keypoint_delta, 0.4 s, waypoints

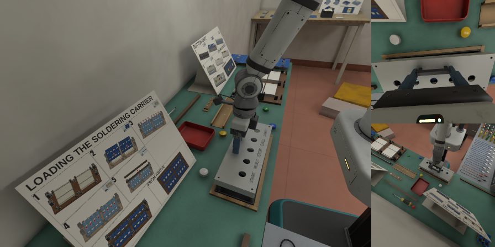R 154 483 508, -1 100 0, 44 0 90, 79. Base. Camera 1370, -4 61 79, 100 6 0

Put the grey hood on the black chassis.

R501508498506501513494501489
